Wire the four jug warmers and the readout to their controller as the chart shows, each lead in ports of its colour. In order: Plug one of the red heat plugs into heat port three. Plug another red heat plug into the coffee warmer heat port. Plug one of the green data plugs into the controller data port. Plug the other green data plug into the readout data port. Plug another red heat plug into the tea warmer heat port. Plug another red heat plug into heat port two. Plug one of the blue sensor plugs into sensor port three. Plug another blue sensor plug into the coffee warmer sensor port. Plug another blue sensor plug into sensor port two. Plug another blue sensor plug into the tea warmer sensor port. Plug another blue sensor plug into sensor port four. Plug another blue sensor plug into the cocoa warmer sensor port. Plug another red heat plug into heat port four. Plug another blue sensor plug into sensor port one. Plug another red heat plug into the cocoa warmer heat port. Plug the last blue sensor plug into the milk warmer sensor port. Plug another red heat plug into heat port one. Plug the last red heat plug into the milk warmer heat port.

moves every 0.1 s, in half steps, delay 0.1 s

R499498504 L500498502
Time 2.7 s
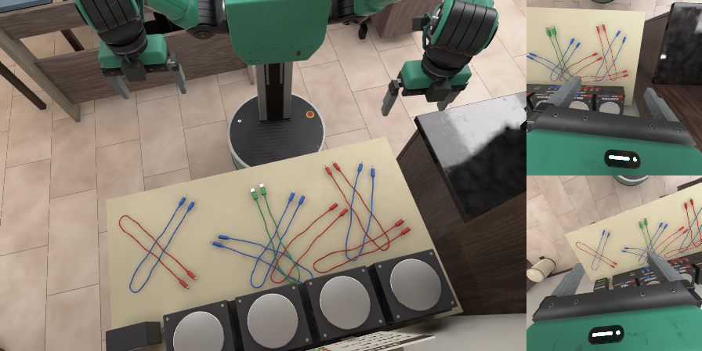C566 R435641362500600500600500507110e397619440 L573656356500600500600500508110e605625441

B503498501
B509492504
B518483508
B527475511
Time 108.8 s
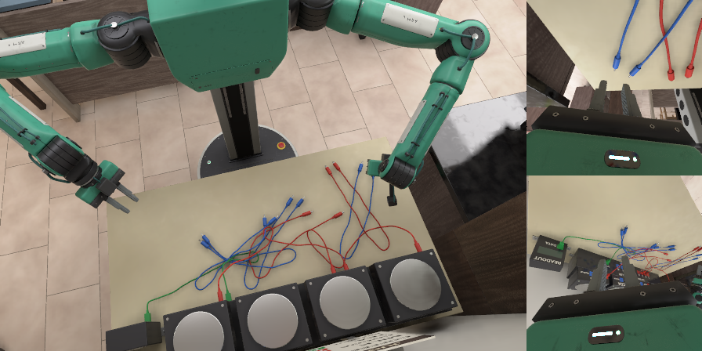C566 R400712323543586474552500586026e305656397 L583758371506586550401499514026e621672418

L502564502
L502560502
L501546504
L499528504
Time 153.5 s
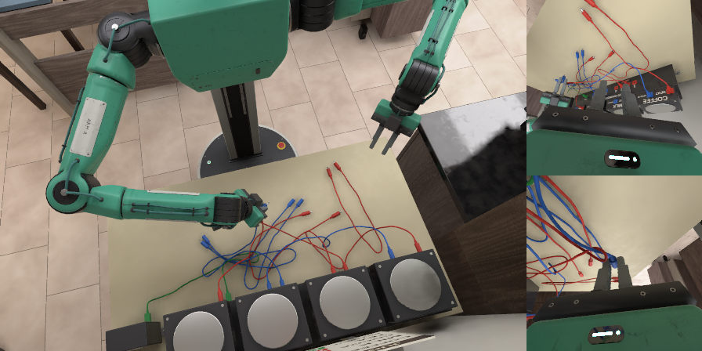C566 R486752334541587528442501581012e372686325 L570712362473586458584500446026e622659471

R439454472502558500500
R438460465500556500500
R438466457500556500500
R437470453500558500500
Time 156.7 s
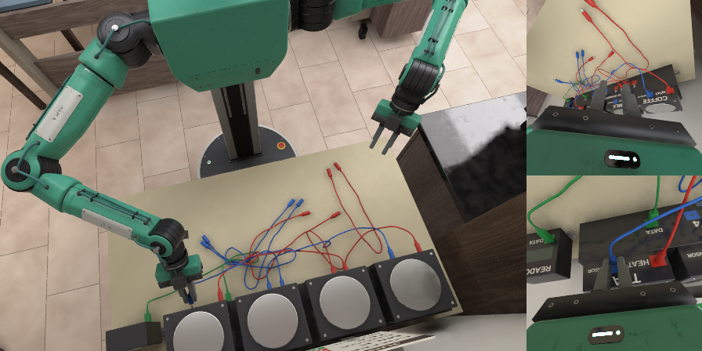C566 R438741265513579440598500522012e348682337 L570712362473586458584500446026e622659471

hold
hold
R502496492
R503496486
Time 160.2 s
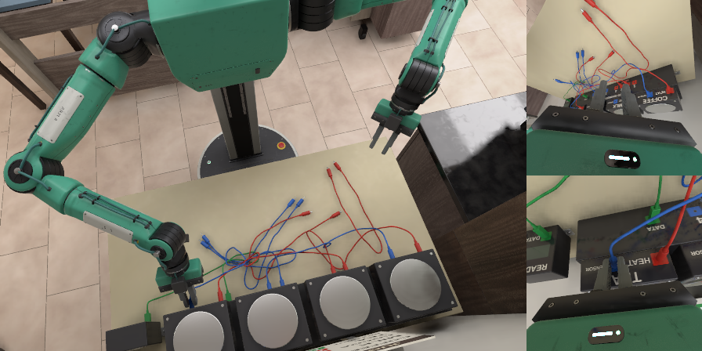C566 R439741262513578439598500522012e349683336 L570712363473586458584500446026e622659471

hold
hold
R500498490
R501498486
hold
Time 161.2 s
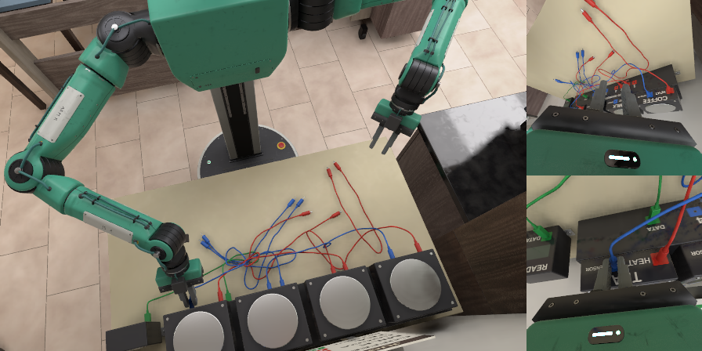C566 R439741262513579440598500522012e349683336 L570713362473586458584500446026e622659470

hold
hold
hold
R499496506500500500510
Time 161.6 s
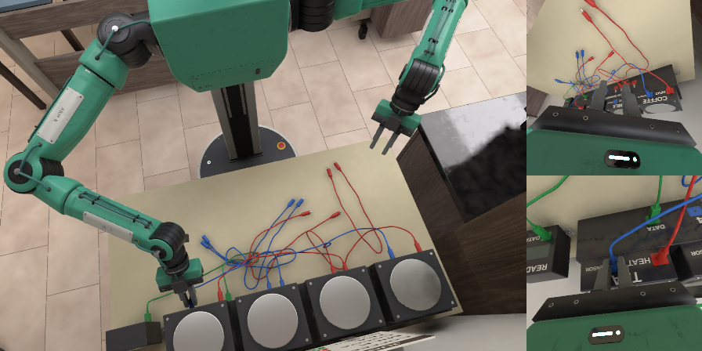C566 R439741262513578439598500522012e349683336 L570712362473586458584500446026e622659471

hold
hold
hold
R499496504 L494500499500502500500
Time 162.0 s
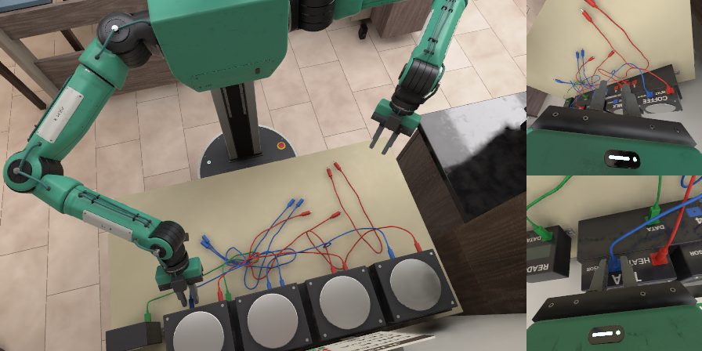C566 R438741263513578439598500522022e348683337 L570712362473586458584500446026e622659471

R496482516500498500500e491488502 L471506491500510500500
R490464535500496500500e480476508 L446514484500520500500
R484458560502488500500 L421520476500532500500
R478460579504478501504 L406524470500538500500
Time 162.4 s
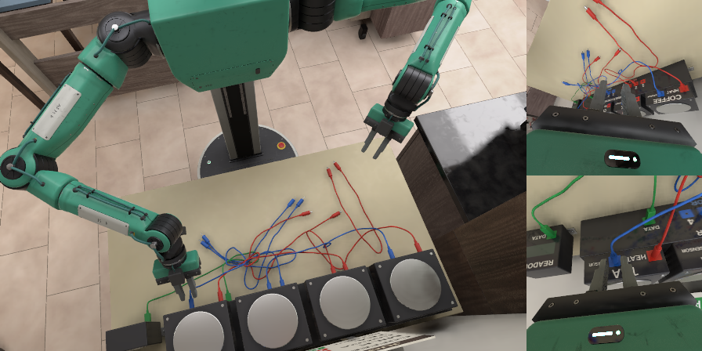C566 R437736268515578439597500524022e346681338 L562715359468586461578500437026e623658464

R466462587506470501500 L399526467500540500500
R456464586506466501500 L399526467500540500500e500496365
R448466584506466501500 L399526467500538500500e490496364
R440466581505466503500 L401526467498538500500e481502366
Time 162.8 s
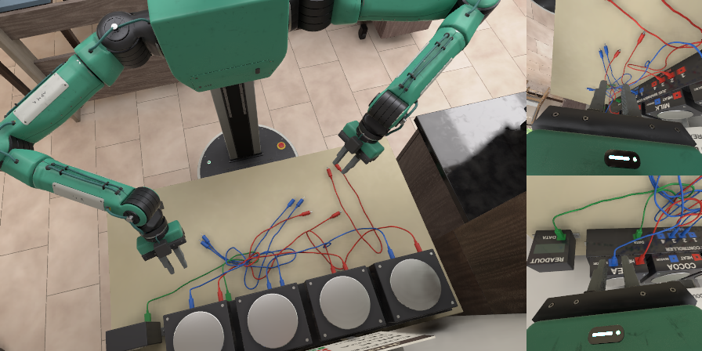C566 R430728286526580447589501545026e332674348 L541721352458587473556501417026e625658439

R437466578507466504500 L402528469500540500500e471508368
R437466578507464504500 L403526467500538500500e462510370
R437464578505464503500 L405526468500538500500e451512374
R437466580505466503500 L404526470500538500500e447516383
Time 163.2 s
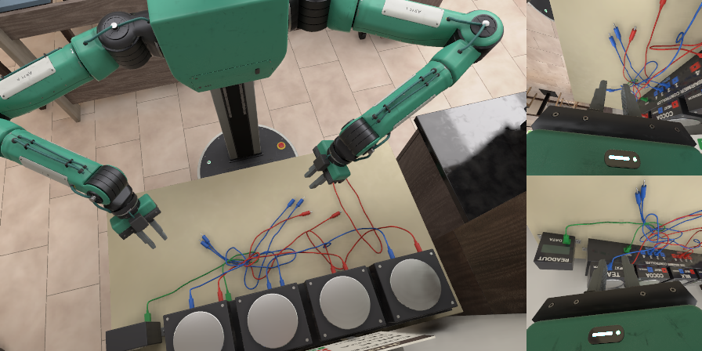C566 R417722303536584458575501566026e317665366 L520728344452587486530501405026e619659410

R439464578505466505500 L404524470498538500500e439522390
R441468577503466505500 L406528470498538500500e430524394
R451472563503472503500 L407526468500538502500e422528400
R465478545503480503500 L407526466500538502500e417530407
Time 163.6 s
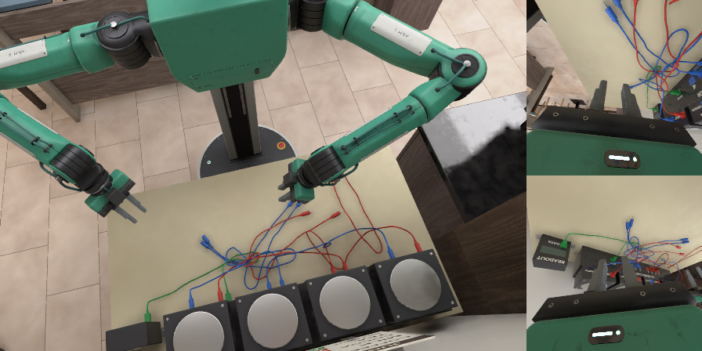C566 R404715319542586470557501582026e307659388 L499733337450587500501501400026e606663386

R482488523 L407528466500538500500e413530414
R496494507500496500500 L407526468498538500500e407528421
L409526469498536500500e400530428
L409526469498536500500e397534437
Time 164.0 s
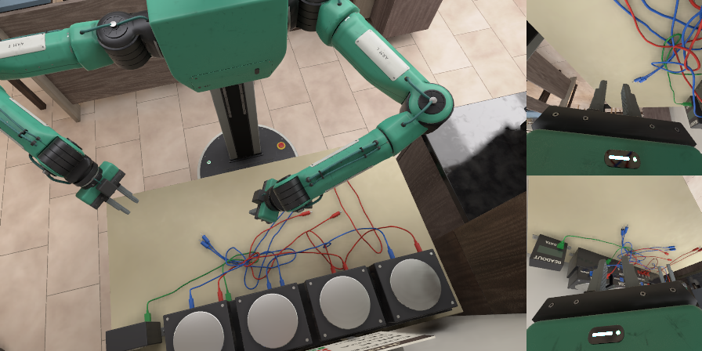C566 R400713323543586474551500586026e305657396 L479740329452587515472501404026e587669367

R501498504 L408526471500538502500e386534441
L408526471500538502500e381530448
L409526469498536500500
L411526469498536500500
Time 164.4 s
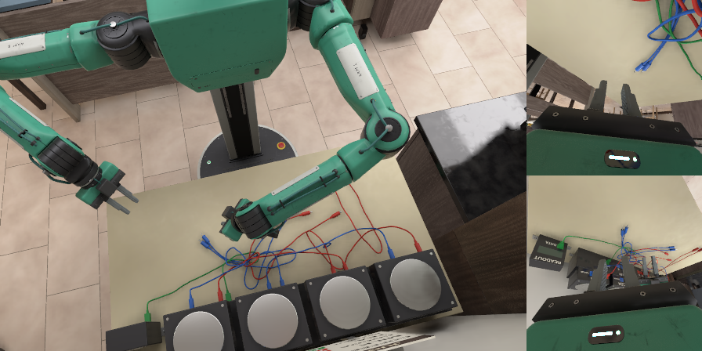C566 R400713323543586474551500586026e305657397 L458746322458586528446501416026e563676354

L414530472498536500500
L422536474498534502500e364528483
L448544484498526502500
L479544493498516500500
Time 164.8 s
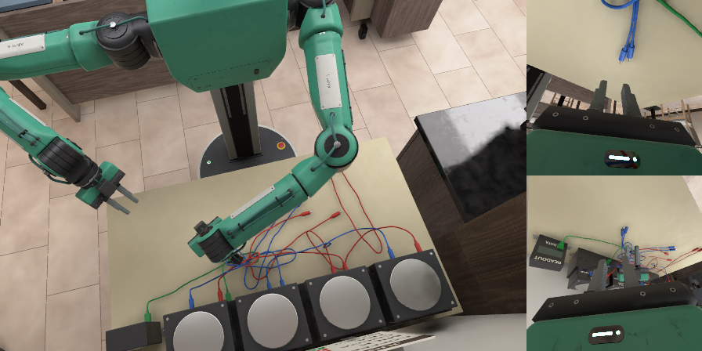C566 R400713323543586474551500586026e305657396 L440753315466586538426501433026e535682348

L500528498498508500500
L504508501
hold
hold
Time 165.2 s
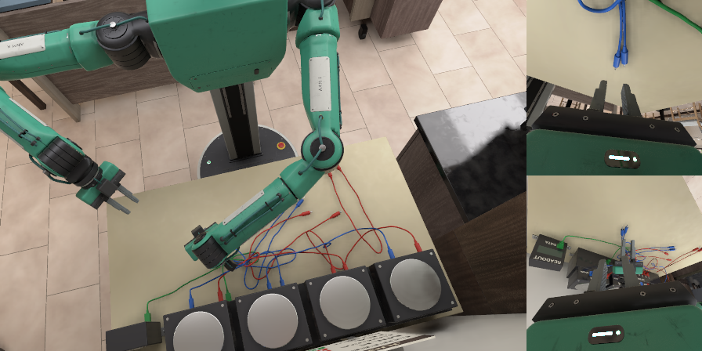C566 R400713323543586474551500586026e305657396 L439758315469586540422500437026e527686349

hold
hold
R503498503 L503498503
L506498501
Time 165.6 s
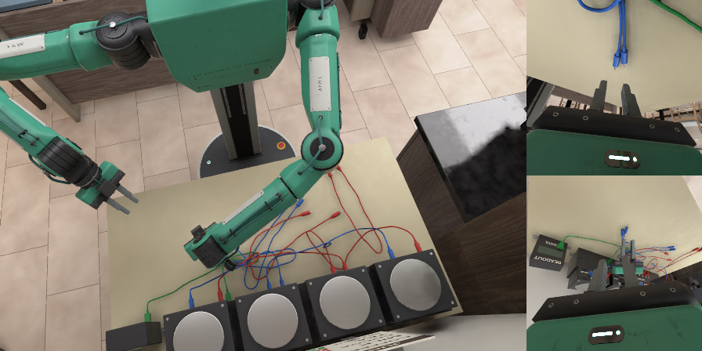C566 R400713323543586474551500586026e305657396 L439758315469586539422500437026e527686349

R503498505
hold
hold
hold
L498508508493498494486
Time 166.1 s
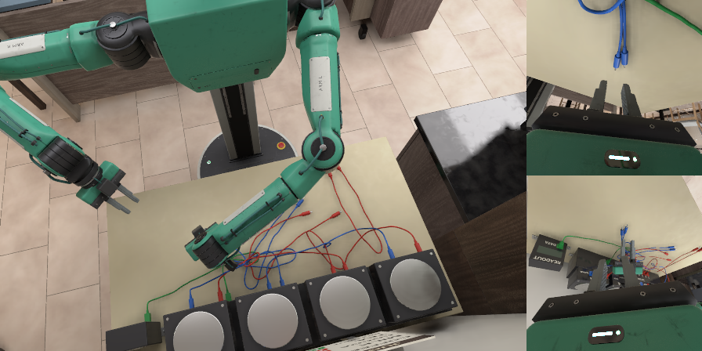C566 R400713323543586474551500586026e305657396 L439758315469586539422500437026e527686349

L495518513484498488500
L492524517479498485500
L490528516477498482500
L490528516476498480500e471478493
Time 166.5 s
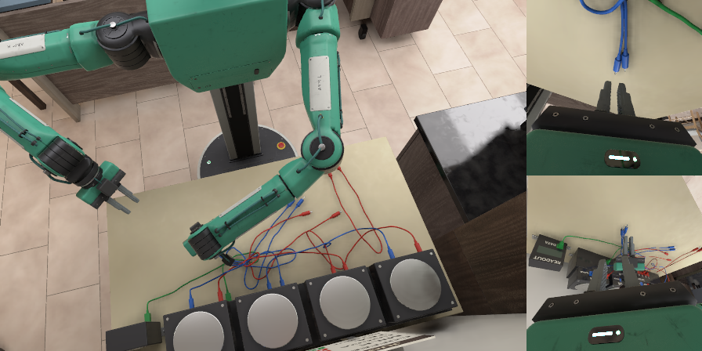C566 R400713323543586474551500586026e305657396 L438762316475592530423500436012e527684348

L490528516476498480500e466476494
L493532515479498483500e467488499
L493534511484498488500e467498501
L498532508491500494500e475510502
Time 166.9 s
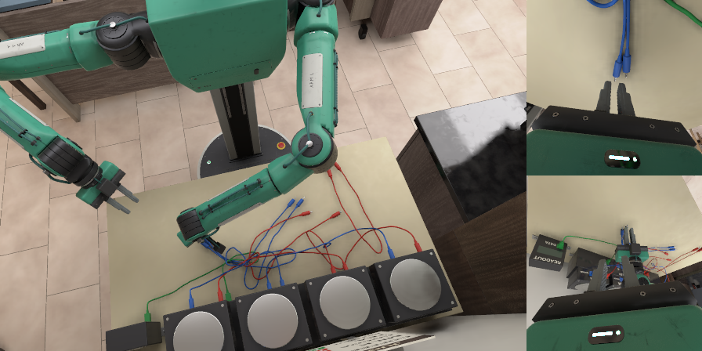C566 R400713323543586474551500586026e305657396 L436769319488598514424500435012e521680347

L501524504497500497500
L503514503
L502504502
L502500502500500500488
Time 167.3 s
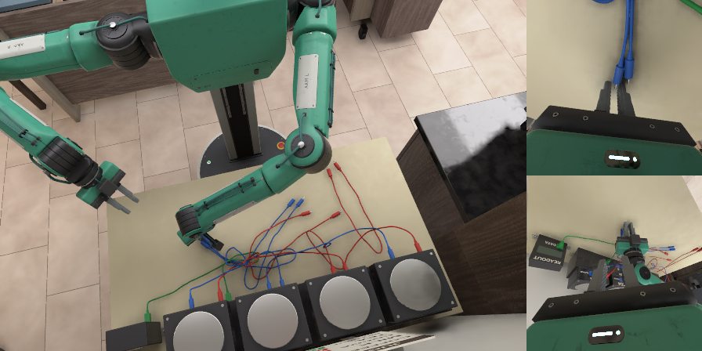C566 R400713323543586474551500586026e305657396 L435775320491599510424500435012e518682348

hold
hold
hold
hold
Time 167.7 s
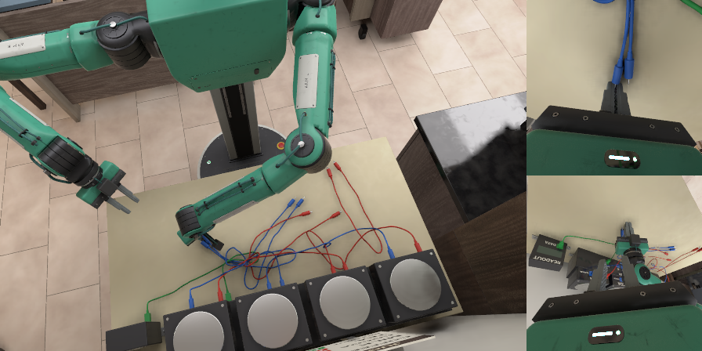C566 R400713323543586474551500586026e305657396 L435775320491599510424500435002e518682348

hold
L500496516
L499494533
L497492540
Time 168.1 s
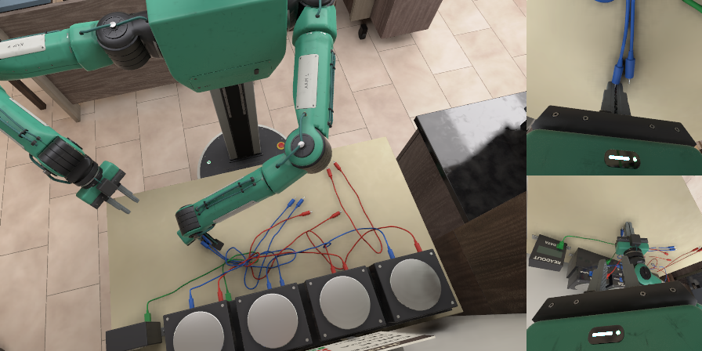C566 R400713323543586474551500586026e305657396 L435775321491599510424500435002e519682348

L497494540
L497500538
L499504533500500500511
L499502520
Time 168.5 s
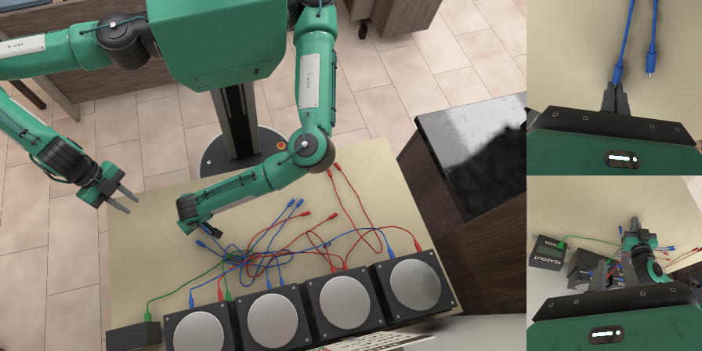C566 R400713323543586474551500586026e305657396 L434774329491599510424500435002e520681347

hold
hold
L502496502
L502478502502500502500e501484496
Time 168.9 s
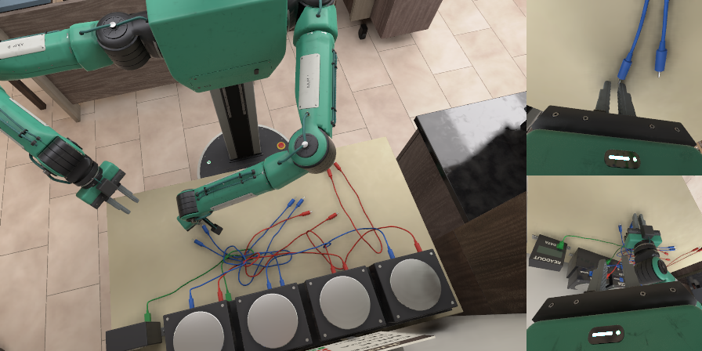C566 R400713323543586474551500586026e305657396 L434775331491599510424500435013e521681348

L504458499505500503500e512476494
L510450492514500511500
L515452487524500522513
L518458484529500525500
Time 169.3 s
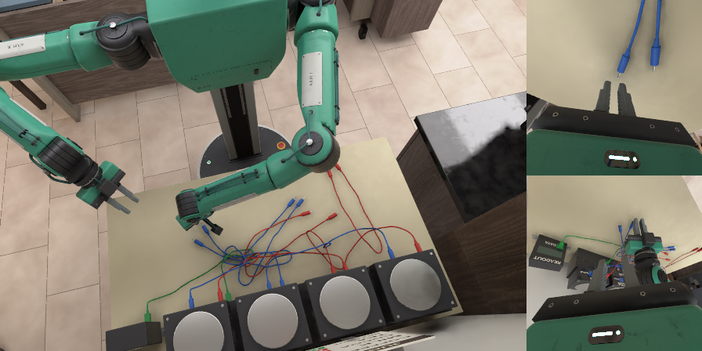C566 R400713323543586474551500586026e305657396 L434768331487598515424500435013e524678347

L518462484529500525500
R502498502 L513470487524500522500
L510478492517500516500
L504488499
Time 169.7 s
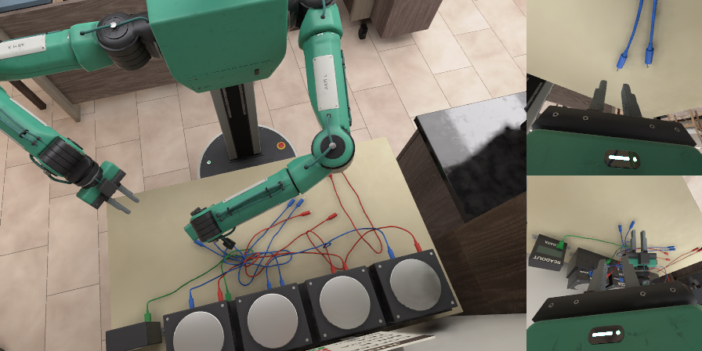C566 R400713323543586474551500586026e305657396 L438760327470589534424500434026e534684349

L502494500503500503500
hold
hold
L503516497500506498500
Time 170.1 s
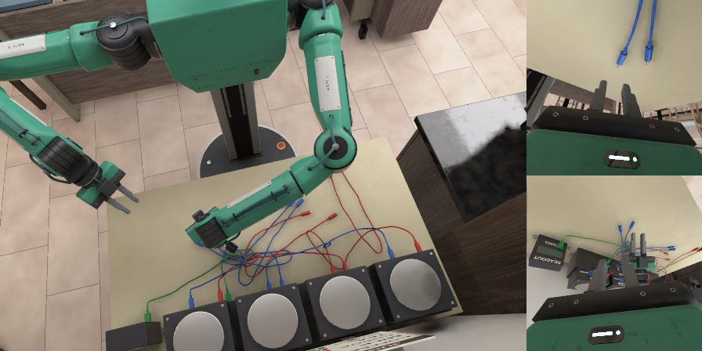C566 R400713323543586474551500586026e305657396 L438758326467586538424500435026e535686349

L505532489500512498500
L503546486498516500500e460520505
L503550488498514500500e457522507
L503546495500508500500e467524509
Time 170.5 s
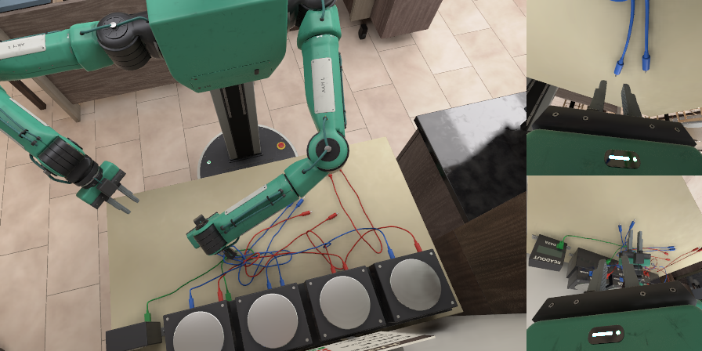C566 R400713323543586474551500586026e305657396 L439765324471587540419500441026e530689350

L504538501
L503526503
L502516502498500500500
L502506500
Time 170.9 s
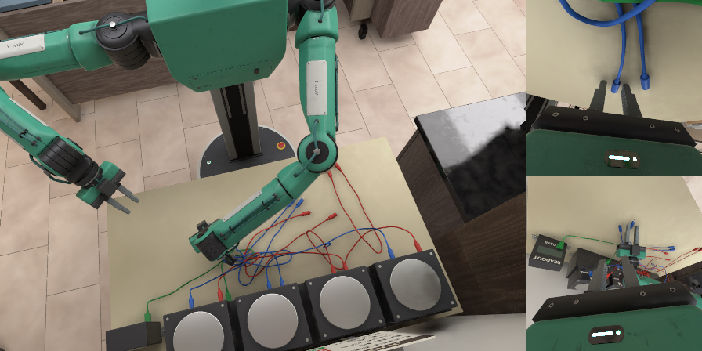C566 R400713323543586474551500586026e305657396 L439773323472586542417501444026e525694351

hold
hold
hold
L502504500500500500474
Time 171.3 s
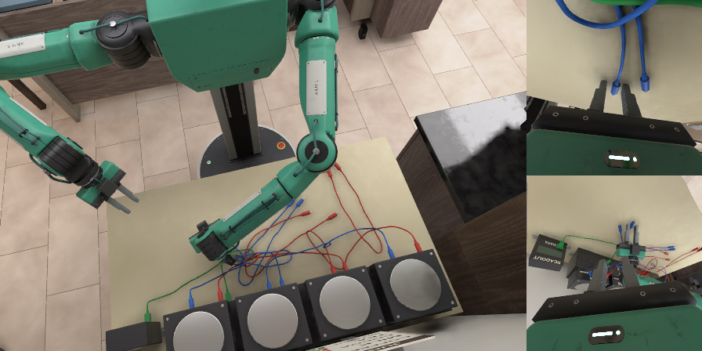C566 R400713323543586474551500586026e305657396 L439774323472587542417500444025e525694351

hold
hold
L501504504
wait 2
L505480497498498500500
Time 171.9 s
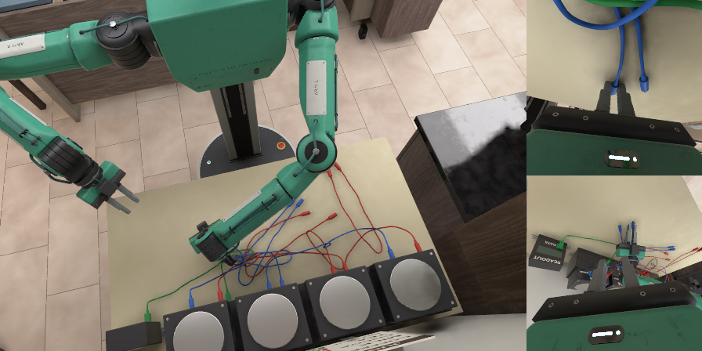C566 R400713323543586474551500586026e305657396 L439774323472587542417500444012e525694351

L510456492498492500500
L513438489500474500500
L514438491502456500500e559462491
L517440489500446502500
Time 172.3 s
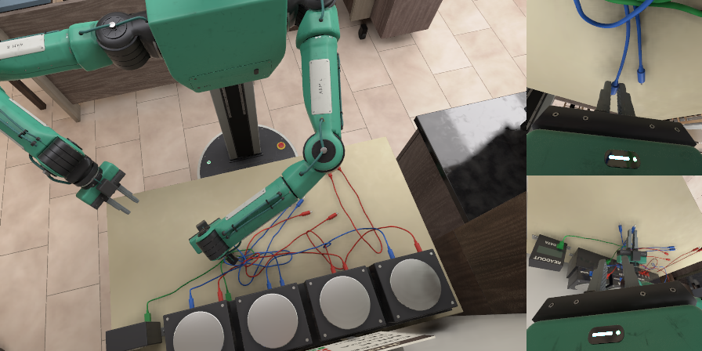C566 R400713323543586474551500586026e305657396 L440766321469587538423500437012e531690350

L520446486500444502500
L522450483500444500500
L525454479500446500500
L528456478500446500500e551458503
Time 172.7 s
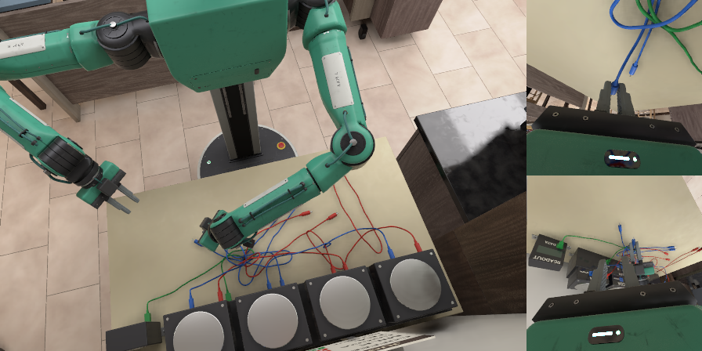C566 R400713323543586474551500586026e305657396 L444755317456587522455500411012e546682350

L530456478502444502500e550454505
L532454477500444502500e540448503
L532456477500444500500
L530456478500444500500
